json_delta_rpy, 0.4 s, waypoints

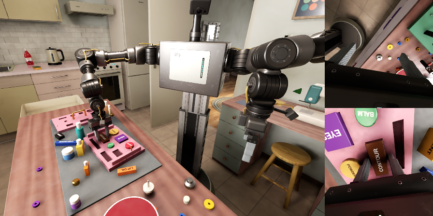R 455 -360 885, 0 0 -100, 95 -32 0, 45. L 451 330 1083, 0 0 -100, 100 0 0, 110. Base. Camera 947 266 1413, -80 -41 -43, -46 89 2

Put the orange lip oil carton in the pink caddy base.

{"right": {"position": {"x": 2.1, "y": 6.6, "z": 19.1}, "rotation": {"roll": 0.4, "pitch": 0.1, "yaw": -0.2}, "grip": 0.78}, "left": {"rotation": {"roll": 0.0, "pitch": 0.2, "yaw": 0.0}}}
